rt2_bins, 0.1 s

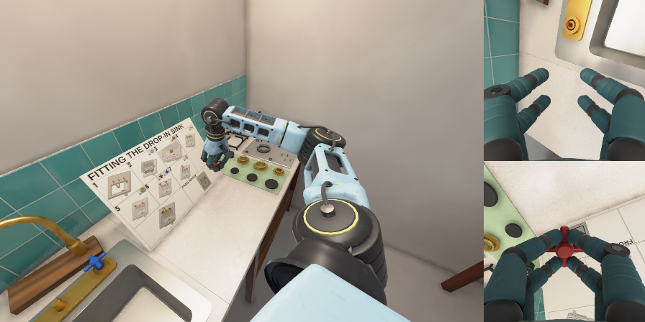R 494 -440 1036, 16 -5 -99, 26 97 0, 3, tips 19 -9 131, 19 10 131, -19 10 131, -19 -10 130. L 454 251 1055, 45 3 -89, -85 -30 -44, 34, tips 18 25 131, 19 -25 131, -19 -25 131, -19 25 131. Base. Head -54 38. Camera 104 -71 1460, 46 -64 -61, -81 -59 0

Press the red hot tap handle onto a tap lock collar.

0 133 134 133 127 124 122 255 128 128 128 128 128 128 128 128 128 128 128 128 128 128 128 128 128 128 178 128 128 128 128 128 128 128 128 128 128 128 128 128 128 128 128 128
